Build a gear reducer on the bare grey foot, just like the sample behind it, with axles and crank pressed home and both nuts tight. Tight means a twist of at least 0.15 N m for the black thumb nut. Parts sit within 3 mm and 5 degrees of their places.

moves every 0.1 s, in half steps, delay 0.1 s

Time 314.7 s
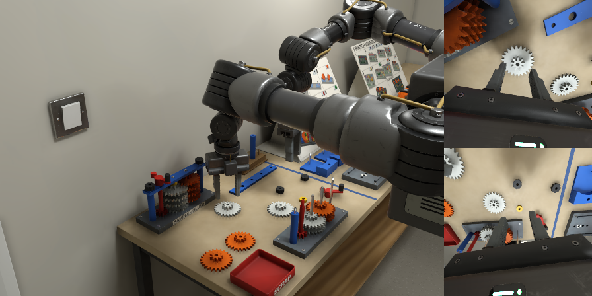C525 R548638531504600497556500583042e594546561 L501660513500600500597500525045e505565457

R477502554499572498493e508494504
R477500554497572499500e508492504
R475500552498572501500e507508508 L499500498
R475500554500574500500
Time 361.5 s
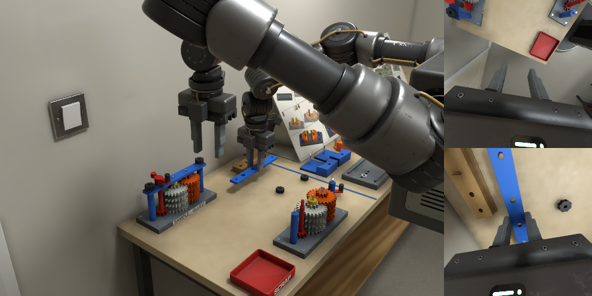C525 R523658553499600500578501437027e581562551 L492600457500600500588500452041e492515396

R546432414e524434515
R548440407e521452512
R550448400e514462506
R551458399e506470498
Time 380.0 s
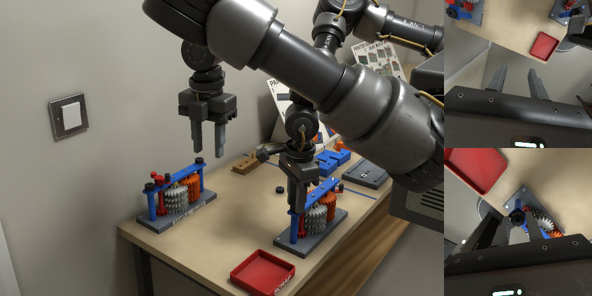C525 R542642470500600500457500590031e567536514 L492600457500600500588500452041e492515396

R500498500500378500500
R500500500500378500500e500506506
R501500502500378500500
R502500499500378500500e499504503
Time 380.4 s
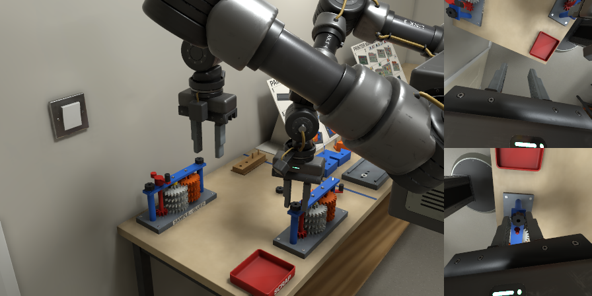C525 R542642470500600500404500528031e567536514 L492600457500600500588500452041e492515396

R500498500500376500500e500500500
R500500500500378500500
R501500502500378500500
R500500500500402500470
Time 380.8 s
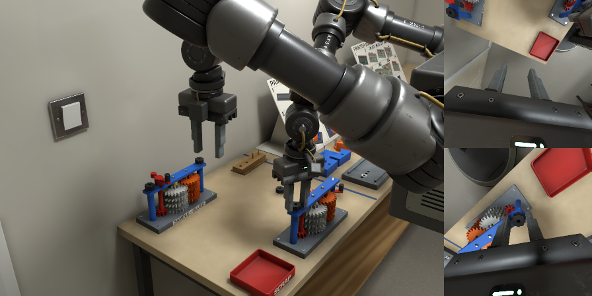C525 R542642470500600500415500447031e567536514 L492600457500600500588500452041e492515396

R499498498500450500500
R500500500500484500500
hold
hold
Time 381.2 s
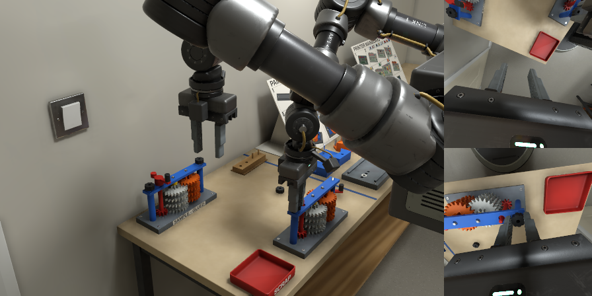C525 R542642470500600500446500416023e567533512 L492599457500600500588500452041e492515396

hold
R500500500500526500500
R500500500500572500500
R500500500500608500500
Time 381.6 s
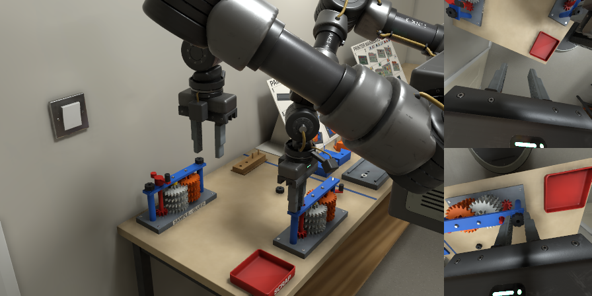C525 R542642470500600500437500422023e567534512 L492600457500600500588500452041e492515396

R501500502500620500500
R501500502500624500500
R503500501500624500500
R503500501500624500500
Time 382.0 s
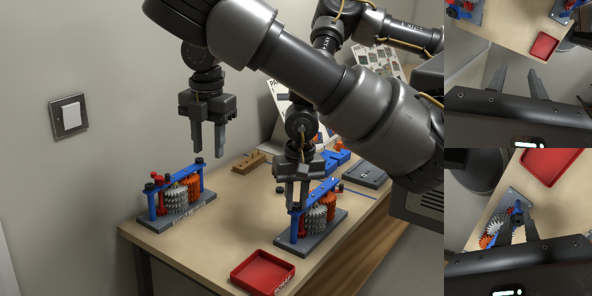C525 R542642470500600500400500494023e566539516 L492600456500600500588500452041e492515396

R503500501500622500500
R503500501500624500500e498522513
R503500501500626500500
R504500501500624500500
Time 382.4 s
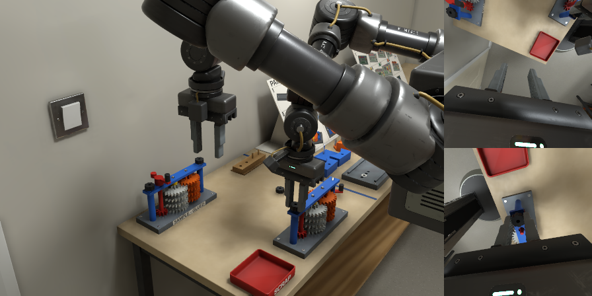C525 R542642470500600500431500572023e566544519 L492600457500600500588500452041e492515396

R504500501500622500500
R504500501500622500500e499522511
R504500501500622500500e501500502
R504500499500624500500
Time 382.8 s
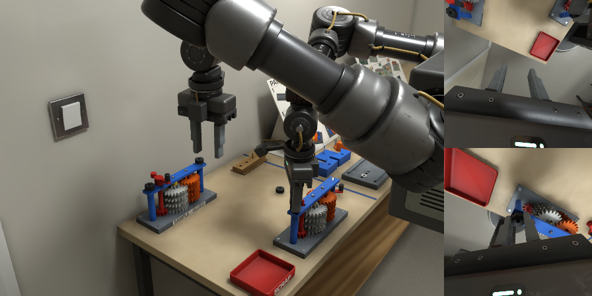C525 R542642470500600500509500600023e565549521 L492600457500600500588500452041e492515396

R504500499500624500500e500498500
R504500499498622501500e501498502
R504500499498622501500e501502504
R504500499500624500500e501492497
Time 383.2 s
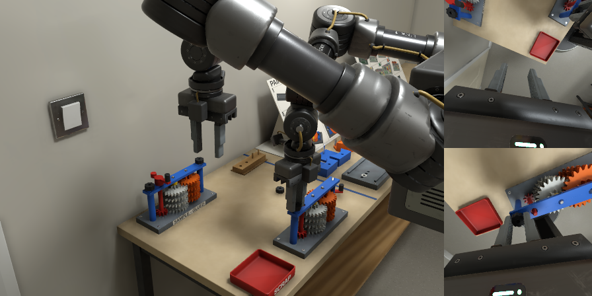C525 R542642470500600500581500559023e565549521 L492600457500600500588500452041e492515396

R503500497500624500500
R503500497500624500500e500498500
R503500497498624501500e500498500
R501500497500624500500
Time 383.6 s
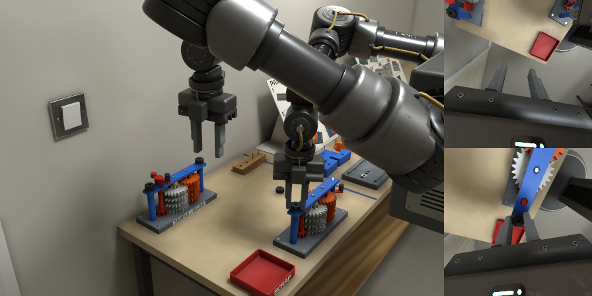C525 R542642470500600500597500477023e566549521 L492600457500600500588500452041e492515396

R501500497500624500500e499498498
R501500497498624501500e501500502
R501500497500624500500
R501500497500598500500
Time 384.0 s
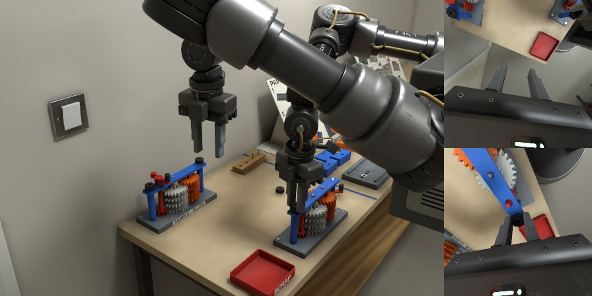C525 R542642470500600500546500411023e565549521 L492600457500600500588500452041e492515396

R500500500500554500500
hold
hold
hold
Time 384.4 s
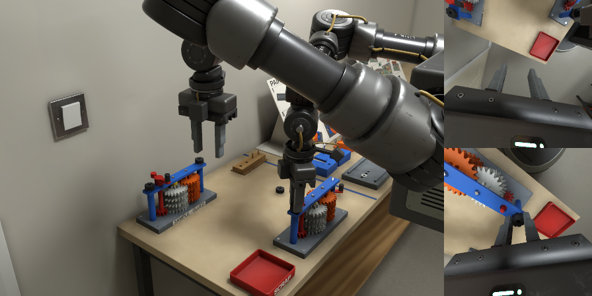C525 R542642470500600500514500401023e565551521 L492600457500600500588500452041e492515396

R500500500500500500514
R500500500500500500508
hold
hold
R502500499500492500500
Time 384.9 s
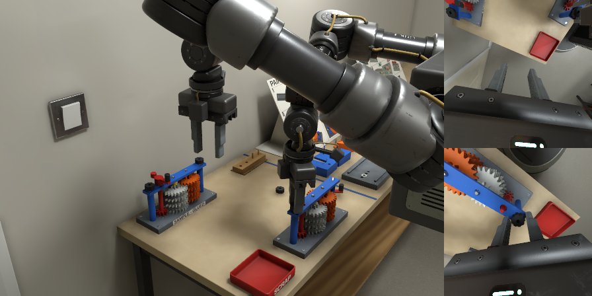C525 R542642470500600500514500401031e565551521 L492600457500600500588500452041e492515396

R502500499500452500500
R500500500500410500500e502476493
R500498500500386500500
R500498500500378500500
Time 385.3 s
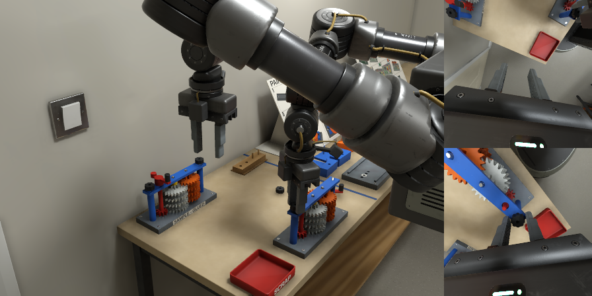C525 R542642470500600500543500410031e565550521 L492600457500600500588500452041e492515396

R500498500498376501500e503472491
R500500500498378501500
R502500499500378500500
R502500499500378500500
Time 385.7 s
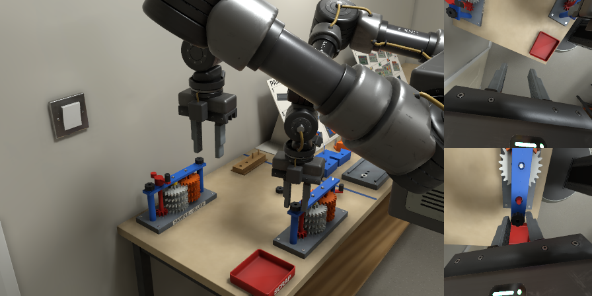C525 R542642470500600500596500472031e566544519 L492600457500600500588500452041e492515396

R500500500500378500500e503470484
R500500500500378500500
R500498500500378500500
R500498500498378501500e502486493
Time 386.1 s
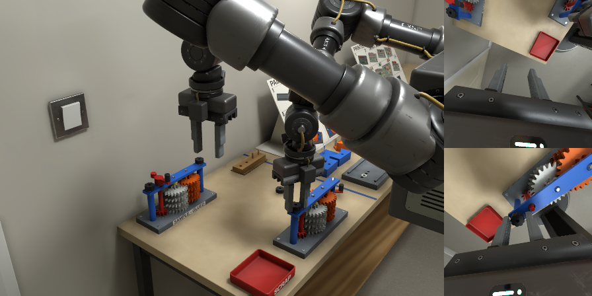C525 R542642470500600500585500553031e566539516 L492600457500600500588500452041e492515396

R500500500498376501500e501492497
R500500500500378500500e501494496
R500500500500378500500e500502500
R500500500500376500500
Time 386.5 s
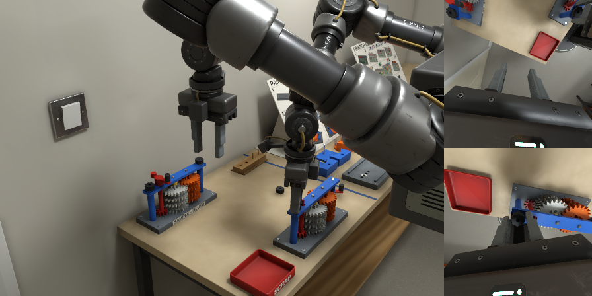C525 R542642470500600500517500599031e567536514 L492600457500600500588500452041e492515396

R500500500500378500500e499504504
R500500500501376502500
R500500500498378501500e500506506
R501500502500378500500
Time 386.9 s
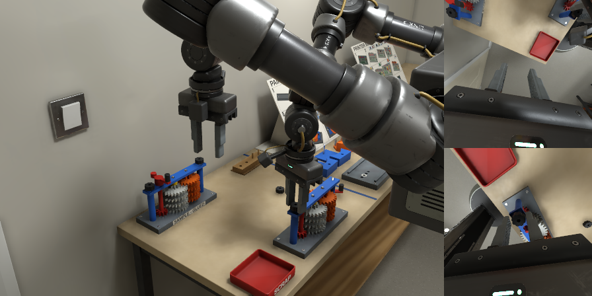C525 R542642470500600500437500578031e567536514 L492599457500600500588500452041e492515396

R502500499500378500500e499506504
R502498499500378500500e499500498
R502500499500378500500e499504503
R501500502500378500500e500500500
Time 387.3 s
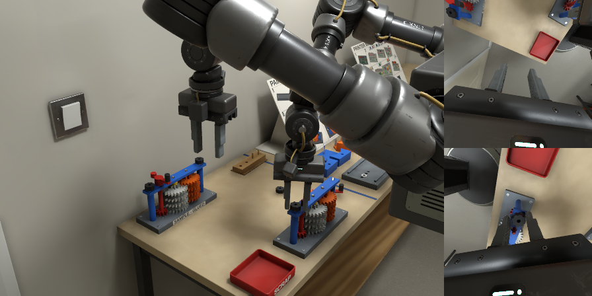C525 R542642470500600500400500504031e567537514 L492599457500600500588500452041e492515396

R500500500500380500500
R500500500500388500470
R500498500500424500500
hold
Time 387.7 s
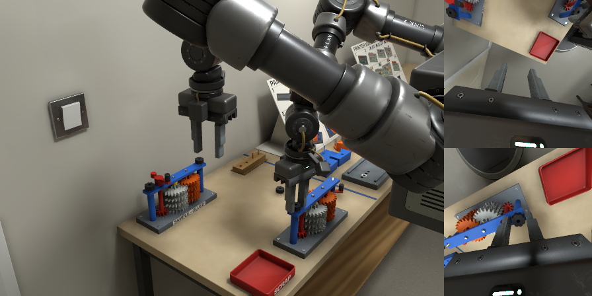C525 R542642470500600500429500429031e567535513 L492600457500600500588500452041e492515396

hold
R501498502500508500500
R500498500500548500500
R500498500500592500500
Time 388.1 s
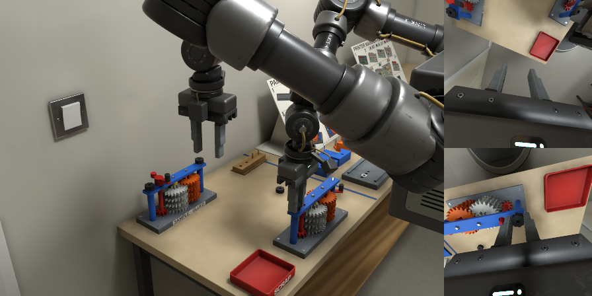C525 R542642470500600500439500421023e567534513 L492600457500600500588500452041e492515396

R501498502500616500500
R501498502500620500500
R501498502500622500500
R503498501500624500500
